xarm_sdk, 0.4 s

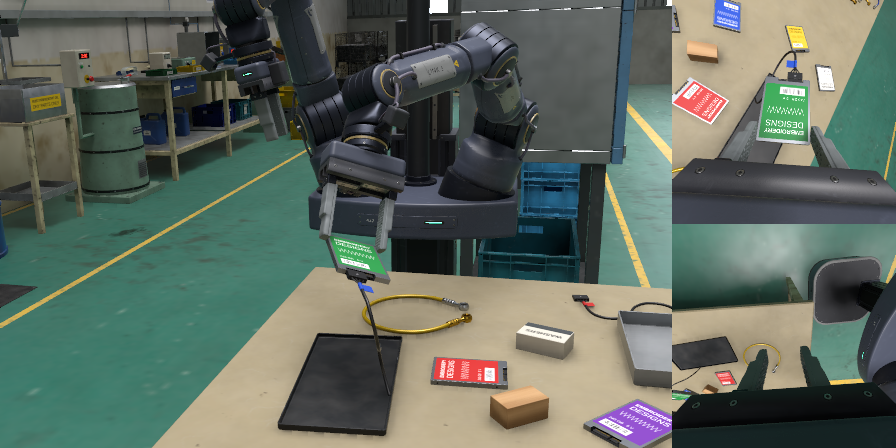R 472 -187 1064, -1 23 -97, -100 1 2, 42. L 774 14 970, 61 -1 -79, 41 -85 33, 69. Base. Camera 1692 216 1249, -94 -23 -27, -23 97 -3
right.set_servo_cartesian([471.9, -186.9, 1063.6, 179.1, 13.3, -90.8])
right.set_gripper_position(322)
left.set_servo_cartesian([774.0, 14.3, 969.5, 157.4, -30.6, 38.0])
left.set_gripper_position(531)
base.move(0.0, 0.0, 0.0)

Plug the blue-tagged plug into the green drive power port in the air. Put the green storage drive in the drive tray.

right.set_servo_cartesian([471.9, -186.8, 1063.7, 179.1, 13.3, -90.8])
left.set_servo_cartesian([772.4, 10.3, 936.0, 169.6, -39.2, 19.3])
left.set_gripper_position(454)
